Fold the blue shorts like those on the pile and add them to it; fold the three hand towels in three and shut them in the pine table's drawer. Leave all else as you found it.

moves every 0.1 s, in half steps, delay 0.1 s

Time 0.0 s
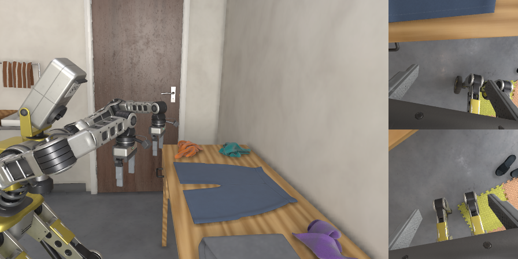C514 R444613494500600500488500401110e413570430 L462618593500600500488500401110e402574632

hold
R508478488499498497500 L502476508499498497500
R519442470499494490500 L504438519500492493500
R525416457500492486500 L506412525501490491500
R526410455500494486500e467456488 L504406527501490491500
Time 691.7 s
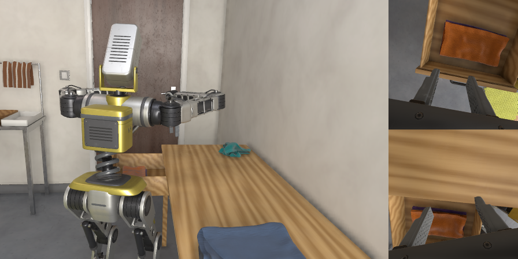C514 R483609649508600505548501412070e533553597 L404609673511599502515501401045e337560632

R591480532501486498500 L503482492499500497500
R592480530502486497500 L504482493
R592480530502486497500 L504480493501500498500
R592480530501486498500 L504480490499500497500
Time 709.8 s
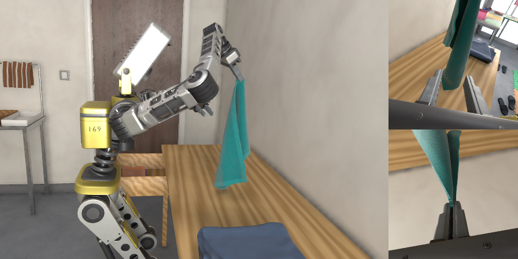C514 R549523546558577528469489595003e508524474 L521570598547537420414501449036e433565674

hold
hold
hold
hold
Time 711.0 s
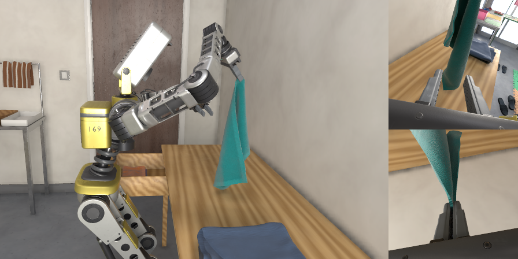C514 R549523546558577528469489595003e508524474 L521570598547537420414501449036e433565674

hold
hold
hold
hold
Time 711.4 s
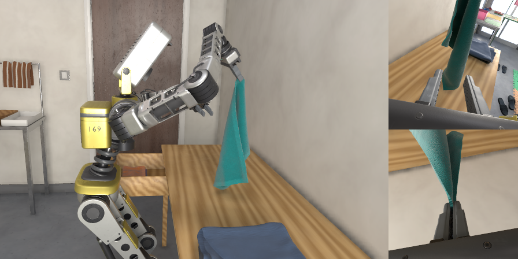C514 R549523546558577528469489595003e508524474 L521570598547537420414501449036e433565674

hold
hold
hold
hold
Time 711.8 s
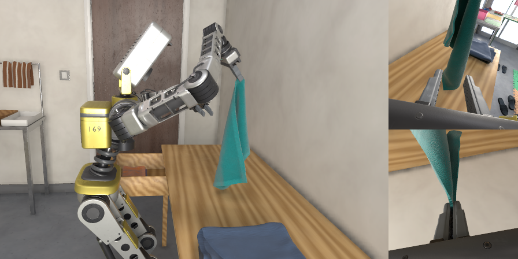C514 R549523546558577528469489595003e508524474 L521570598547537420414501449036e433565674

hold
hold
hold
hold
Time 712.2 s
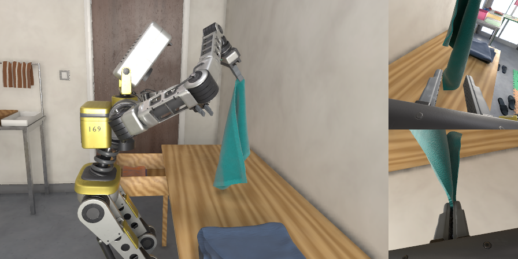C514 R549523546558577528469489595003e508524474 L521570598547537420414501449036e433565674

hold
hold
hold
hold
hold
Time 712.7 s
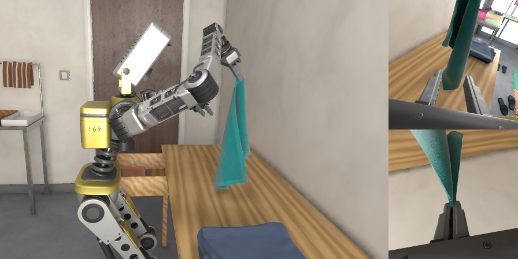C514 R549523546558577528469489595003e508524474 L521570598547537420414501449036e433565674

hold
hold
hold
hold
L522500488502510501500
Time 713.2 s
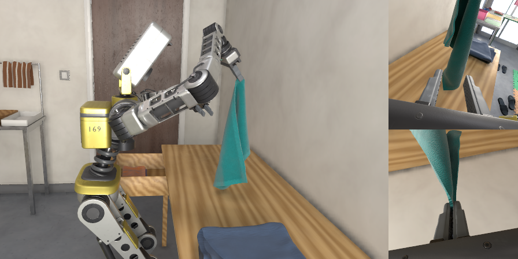C514 R549523546558577528469489595003e508524474 L521570598547537420414501449036e433565674

L545502474502522501500
L555504469502526501500
L553504469503526502500
L552502471503526502500
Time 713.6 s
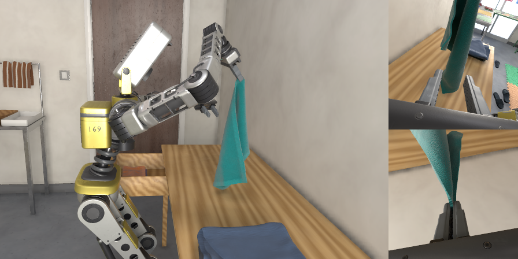C514 R549523546558577527470489595003e508524474 L531570593534539414407500463036e452570669

L551502468503524502500
L543508466502520501500
L534510465503516499500
L530512464503516499500e551500461
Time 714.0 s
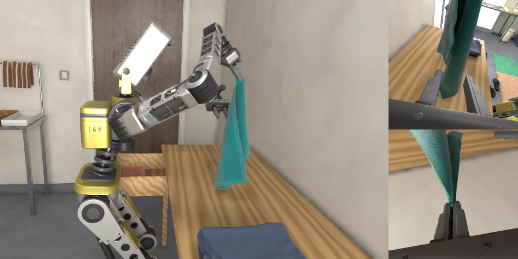C514 R549523546558577528470489595003e508524474 L540571586518541411402500480036e468571660

L529514462501514498500e548494462
L531514463500514500500e546498458
L528512463502514501500
L518514464
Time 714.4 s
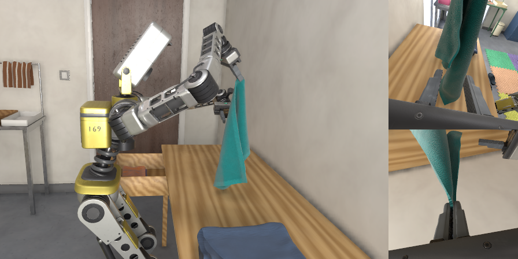C514 R549523546558577528469489595003e508524474 L547574578508542409400500491036e479571650

L507514467
L502516471
L503516469
L503516466
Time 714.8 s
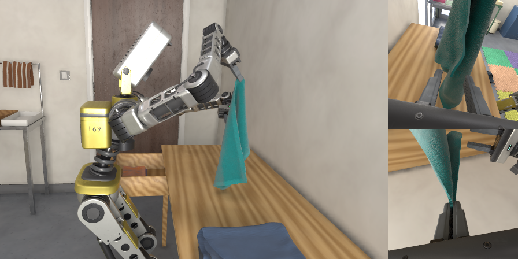C514 R549523546558577528469489595003e508524474 L549578570506542410400500493036e481572647

L500514467
L500514469
L502514471
L502508482
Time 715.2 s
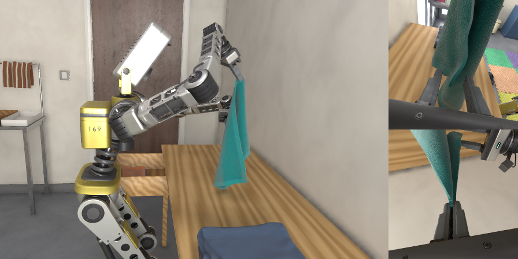C514 R549523546558577528469489595003e508524474 L549581564506542410400500493036e483574644

L500502493
L500500500
hold
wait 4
L499502497500502500464
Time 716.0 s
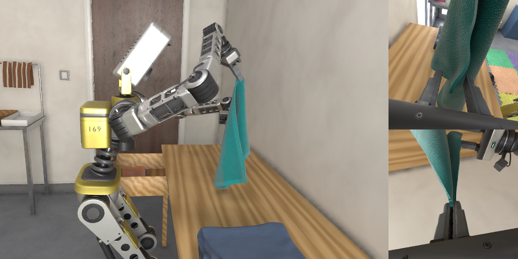C514 R549523546558577528469489595003e508524474 L549581562506542410400500493036e483574644

L500502496
Le500496500
hold
hold
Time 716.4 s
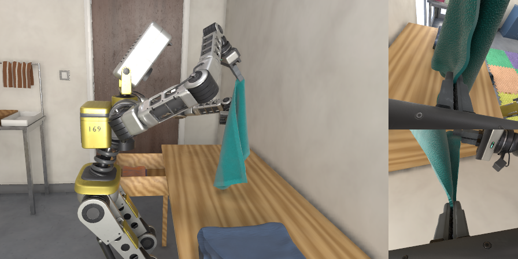C514 R549523546558577528469489595003e508524474 L550582562505542410400500494003e484574643

L500500500
hold
hold
hold
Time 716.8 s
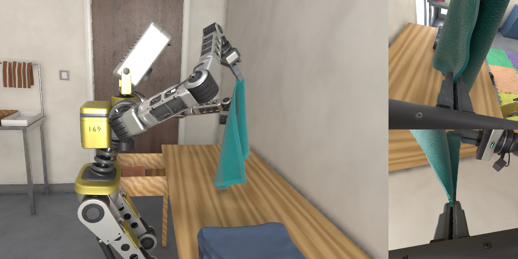C514 R549523546558577528469489595003e508524474 L550582562505542410400500494003e484574643

hold
R490502496501494498500 L489490514508496495500
R484502492500486496500 L478482531514494492500
R480502490500482496500 L474476538519492493500
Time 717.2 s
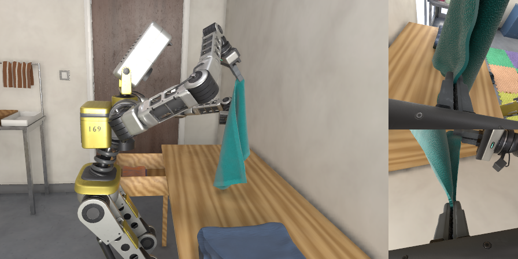C514 R548523546558576530466489594003e508525472 L548580564508546411400502492003e481572647

R479502492502482497500 L475478536519492493500
R479504492502482497500 L476478537520492491500e473460535
R479504492500482496500 L475478539519494493500
R479504492500480496500 L474476538519494493500
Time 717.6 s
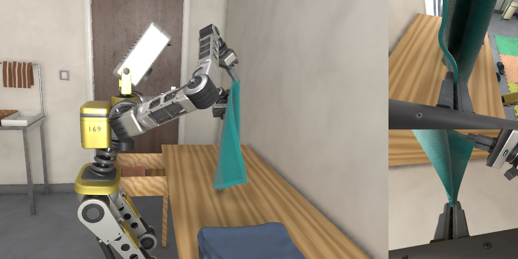C514 R543524544556574538454490588003e507529466 L542575572516557419401509487003e475564655

R479504492500480496500 L475476536520492491500
R476506489503482495500 L471472531523490491500
R471508489503482495500 L464466527525490490500
R470510488500482496500 L461464525527490491500
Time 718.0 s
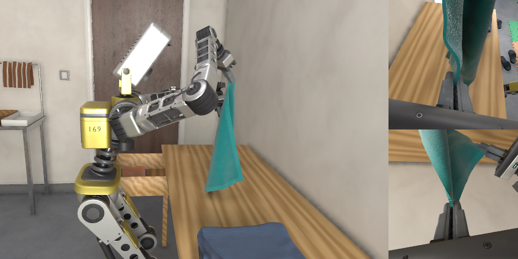C514 R538525542553571547442490581003e506533460 L536570579524568430403517483003e469557660

R470512488500480496500 L461464525527490491500
R470512488500480496500 L462466526528490489500
R470512488502482497500 L462464526526490488500
R469512490502482497500 L461464525525490490500
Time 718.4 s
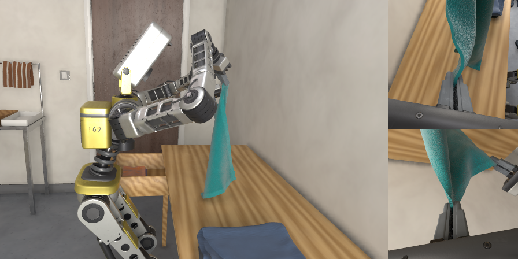C514 R532527539548569554431492572003e505537454 L528562585535578448406529480003e464548662

R469512490500482496500 L462464523527490491500
R470512491500482496500 L465466518525492490500
R472514492502480497500 L465470513524492492500e488462497
R472514492502480497500 L466472512523492491500e487460494
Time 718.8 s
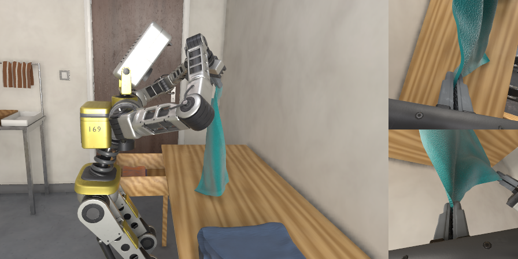C514 R525530537543567561422494562003e503542448 L519554589543583466410539480003e461540662

R473514490500482496500 L467472510523492491500
R472514492502482494500 L467472510523492491500
R472514492500482496500 L467472510524490492500
R472514492502480497500 L466470509524490492500
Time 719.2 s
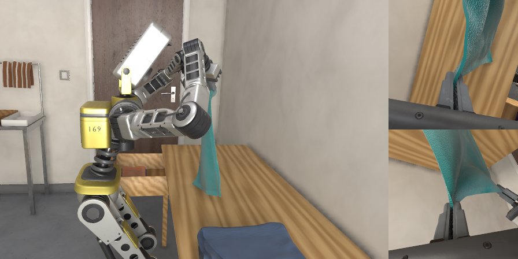C514 R519533535537564567414496550003e500546443 L512548592551585483414548482003e460532660

R472514492502482497500 L467470510523492491500
R472514492500486496500 L467478507517494492500
R474512493499490497500 L469486504512496496500
R474512496501490498500 L470488502511496498500
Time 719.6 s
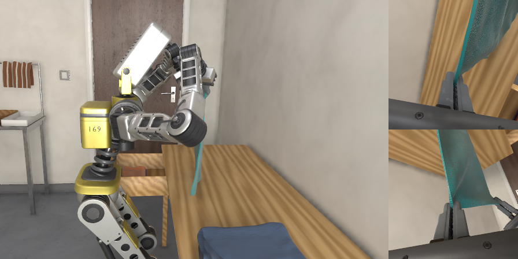C514 R513536533530563572408499540003e497550439 L505543593556583499418555485003e458526657

R474512496501492498500 L468488501511496498500e480472494
R473514494499492497500 L468488501510496495500e470466495
R475512494499492497500 L470488502509496496500e475472494
R486506496500494500500 L482494503507498497500
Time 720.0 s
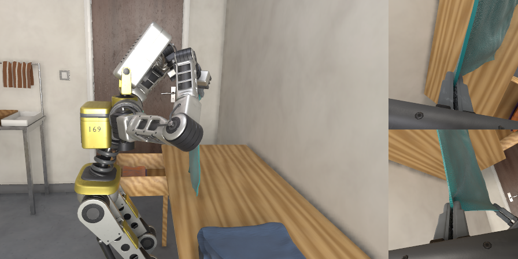C514 R507539532527562574406500534003e495552436 L497540593558581508420559487003e454520656

R497502498 L494498501
hold
hold
hold
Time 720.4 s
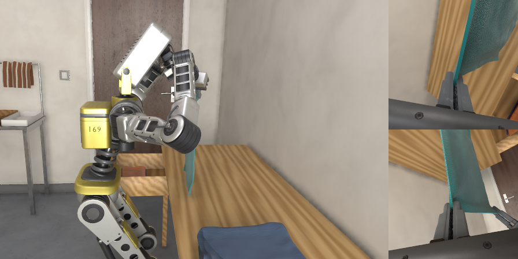C514 R506539532525561575405499533003e494553436 L497540593559581509420559488003e453520656

hold
hold
hold
hold
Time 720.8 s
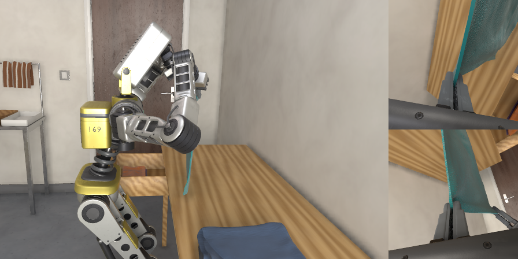C514 R506539532525561575405500533003e494553436 L497540593559581509420559488003e453520656

hold
hold
hold
hold
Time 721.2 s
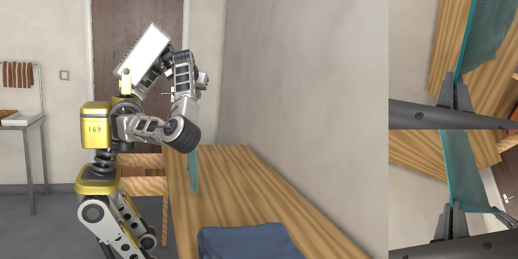C514 R506539532525561575405500533003e494553436 L497540593559581509420559488003e453520656

hold
hold
hold
hold
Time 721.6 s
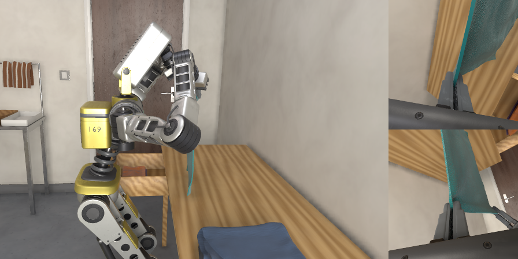C514 R506539532525561575405500533003e494553436 L497540593559581509420559488003e453520656

hold
hold
hold
hold
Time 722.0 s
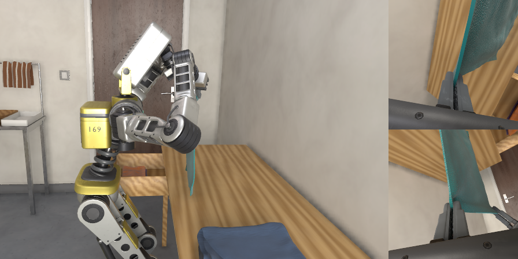C514 R506539532525561575405500533003e494553436 L497540593559581509420559488003e453520656

hold
hold
hold
hold
